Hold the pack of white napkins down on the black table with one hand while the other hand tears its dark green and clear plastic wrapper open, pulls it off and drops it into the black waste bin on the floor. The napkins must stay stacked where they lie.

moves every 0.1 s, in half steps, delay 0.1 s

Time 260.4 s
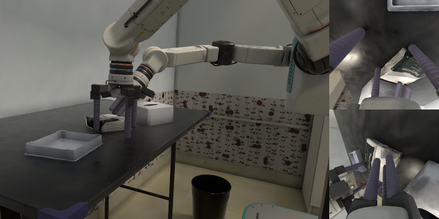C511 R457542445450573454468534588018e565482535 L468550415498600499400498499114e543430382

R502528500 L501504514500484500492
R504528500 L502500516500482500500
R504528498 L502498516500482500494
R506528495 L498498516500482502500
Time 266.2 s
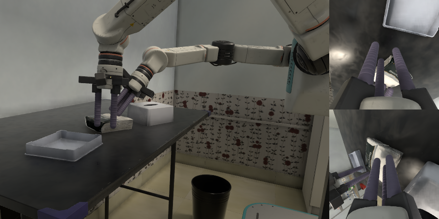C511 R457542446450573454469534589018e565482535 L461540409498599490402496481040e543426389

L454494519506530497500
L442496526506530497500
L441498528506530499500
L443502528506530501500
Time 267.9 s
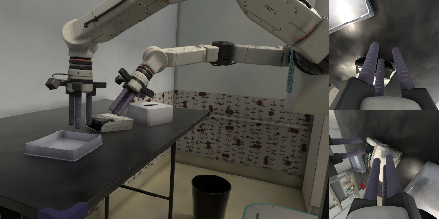C511 R457542446450573454469534589018e565482536 L438547421496600497405497530040e528444398

R505528493 L514500515
R505528493 L514502515
L514504515
L513510513
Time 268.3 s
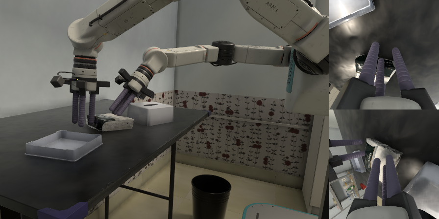C511 R457542446450573454469534589018e565482536 L440547422495600496405496531038e528443398

L511516513
L509522511
R503528490 L509524511
R503528490 L509528511
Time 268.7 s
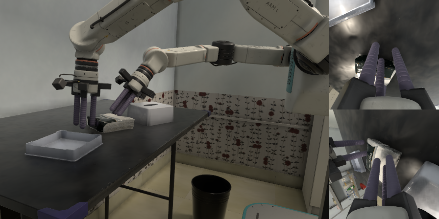C511 R457542446450573454469534589018e565482536 L440549423495600496405496531038e528444398

L509530509
L509528509
L507526507
R503524492 L502526504
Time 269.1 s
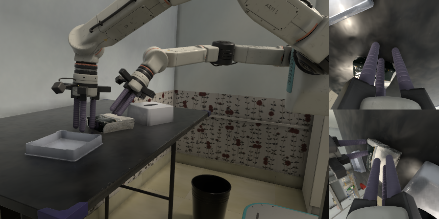C511 R457542446450573454469534589018e565482536 L440551423495600497405496531038e527445398

R503522492 L498526498
R503518490 L493526495
R501514490 L491524491
R501512492 L487524487
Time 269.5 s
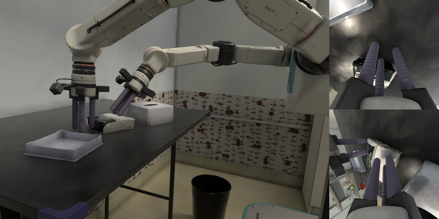C511 R458542446450574455469533589018e566482535 L439551422498600498405498531041e526448398

R501510492 L482524486
L480524484
L480524482
L478524478
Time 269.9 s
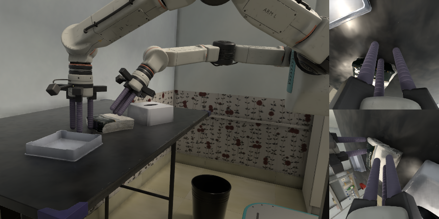C511 R458542446450574455469533589018e565482535 L438551422499600499405499531042e525450398

L477524476
L477524476
L480524478
L482524480
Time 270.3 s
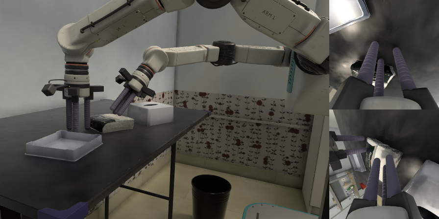C511 R458542446450574454469534589018e565482535 L436551420499600500405499531042e524451398

hold
hold
hold
hold
L491500489493498507503
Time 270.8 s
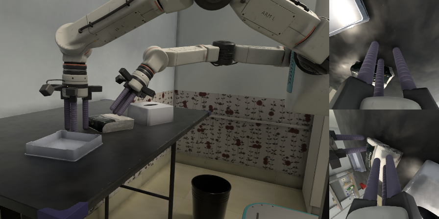C511 R458542446450574454468534589018e565482535 L435551420499600500405499531042e524451398

L493478493
R504510496 L502464504496486500500
L511460507499474494500
R506510497 L511470505503470488500
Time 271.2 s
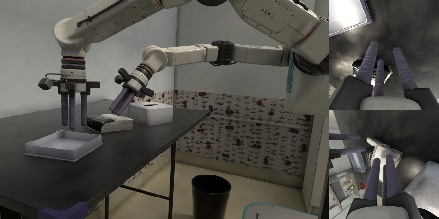C511 R457542445450574454469534589018e565482535 L434546419499600497403500524045e525449399

R504510498 L510476503505470485500
L512478503505470485500
L512480503505470485500
L512486503505470485500
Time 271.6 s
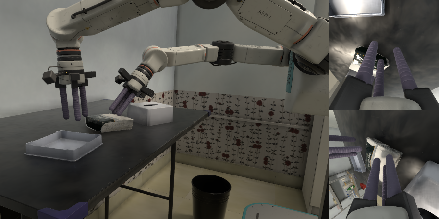C511 R457542445450574454469534589018e565482535 L437541419511599502401511498045e524451402

L513492505503470486500
L515494505503470488500
R506508497 L515498507505470487500
R506488499 L515498507505470485500
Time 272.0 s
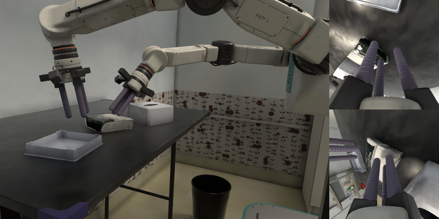C511 R457542445450574454469534589018e565482535 L439539421520598509405522476045e522454403

R504470504500500498522 L515500509505472485500e487528515
R504474504 L517498508505470485500e491524511
R506486499 L519494510505470487500
R503494486 L517498510505470487500
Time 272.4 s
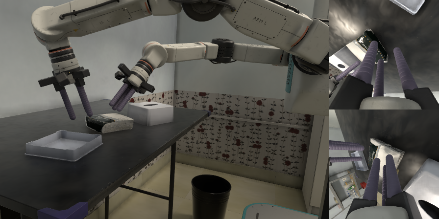C511 R458538445451574454469534589035e566479536 L442540422527594518416533456045e521457404

R497494474 L517498510505470485500
R495496468 L517500510505470485500
R495494468 L517502512505472487500
R497494470 L517512512503484492500
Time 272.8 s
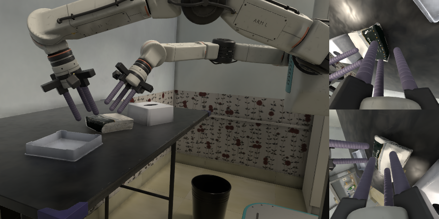C511 R456537439451574454469534589040e565480528 L445540425532591528432542440045e521459402

R497496472500500502500 L517520512
R498508484 L511524509
R502518496 L506524501
R502520502 L504522500
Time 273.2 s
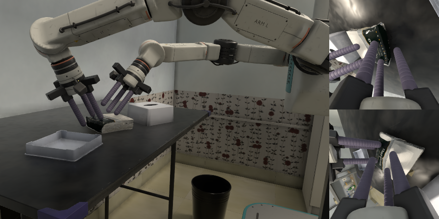C511 R455539435451574454469534589040e565482523 L446545426533590529434544439046e521460401

R502516502 L504522500
R502512502 L504522500
R502512502 L504522500498500500500
R507512505
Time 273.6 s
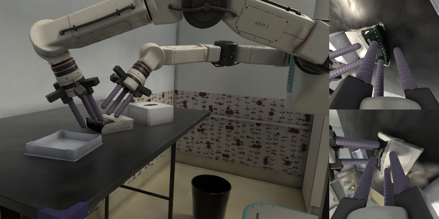C511 R455540435450574454468534589039e565483523 L446545426533590530434545439046e520462402

R513512511
R516512514
R518510516
R518510516
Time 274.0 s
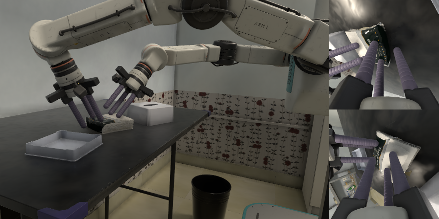C511 R458540437450573454468534588039e565482528 L446545426533589531434545439046e520462402

R518512516
hold
R507510507
hold
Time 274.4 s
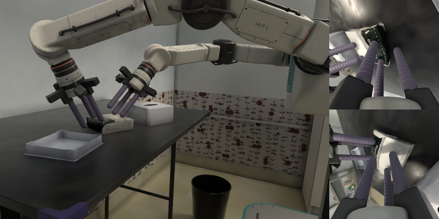C511 R459540438450573454468534588039e565481531 L446545426533589531434545440046e520462402

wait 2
R509510509
R514510515
R516510516
R516510514
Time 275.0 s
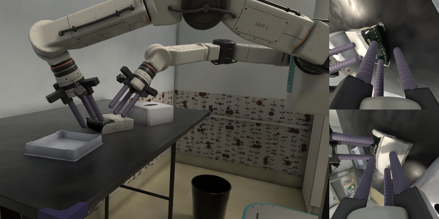C511 R461540440450573454468534588039e565480535 L446545426533589531434545440046e520462402

R509512507
R502514502
R500518498
R498522498 L502520498496500502500
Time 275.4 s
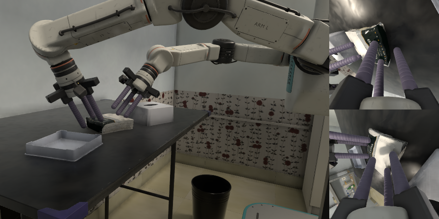C511 R462541441450573454468534589039e566480536 L446545426533589530434545439046e520462402

R498522498 L497520494494500505500
R500522498 L493520491493500507500
L488518485491500509500
L486518483489500509500
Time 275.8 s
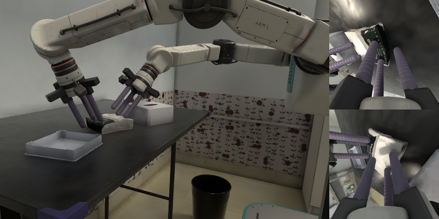C511 R462541441450573454468534589039e566481535 L446545426531591529433542438046e520461402

L486520483487500511500
L491518487487502513500
L495522490484502518500
L499528492478500520500e518450500
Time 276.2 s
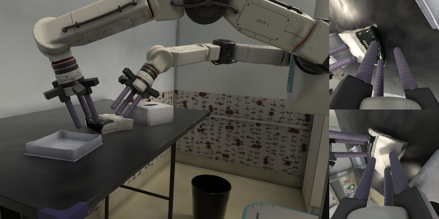C511 R462541441450573454468534589039e565481535 L443546424524594522431533436046e522456401

L502534496476500525500e521444506
L504540498474500525500e521448508
L508546499474500525500
L508554499476500523500
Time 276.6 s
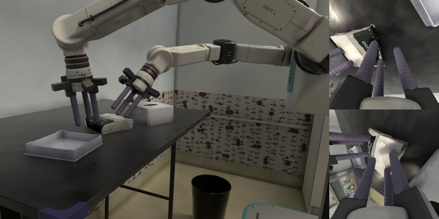C511 R462541441450573454468534589039e565481535 L444545424508599508427512432046e527443402

L508564499482500516500
R498522496 L508572497487500511500
R498522496 L505576493491500507500
R498522498 L503580494492500503500
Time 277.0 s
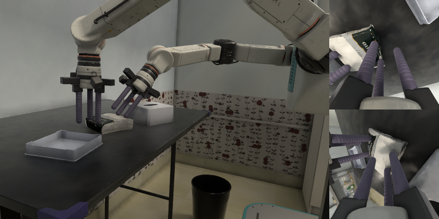C511 R462541441449573454468534589039e565481534 L443545424497600498427497432045e529438404

R494508499500500498500 L494508499500500498500
R494508497 L494508497
hold
L504510500
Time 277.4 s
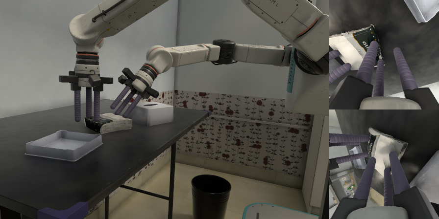C511 R461541441450573454468534589039e566481535 L442545424499600499426499432046e529439404

R500508500
hold
hold
R504492500502500498500
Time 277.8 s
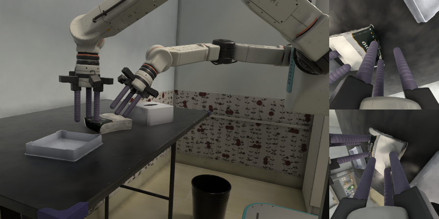C511 R461541441450573454468534589040e565481535 L442544424498600498426498432046e530438404

R502478498
R491482487502500498500
R480496480 L504514498
R484516484
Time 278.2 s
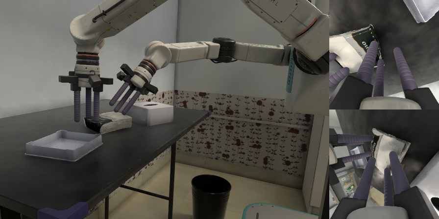C511 R459538439451575455469533589040e565480529 L442544424498600498426497432046e530437404

R495528494
R502532502
R502536502 L502516498
R500536500 L501522494506500495500
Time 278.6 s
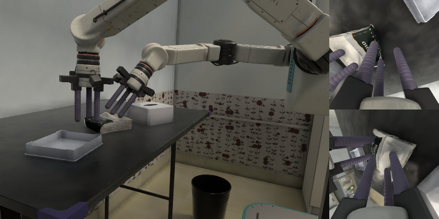C511 R458541438450574455469533589039e565482528 L443544424498600498427497432045e530437404

L501528492509500491500
L497528488507500491500
L492526485502500496500
L490526481
